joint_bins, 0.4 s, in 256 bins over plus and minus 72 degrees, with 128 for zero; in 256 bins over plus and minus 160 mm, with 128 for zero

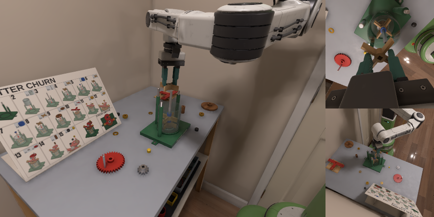R joints -82 81 90 117 -82 -94 7, 673 151 256, 0 1 -100, -67 -74 0, 35. Torso joints 580. Base. Camera 359 724 472, 45 -76 -46, -84 -53 6

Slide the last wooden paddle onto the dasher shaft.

133 128 128 129 128 128 125 68 129 128 128 128
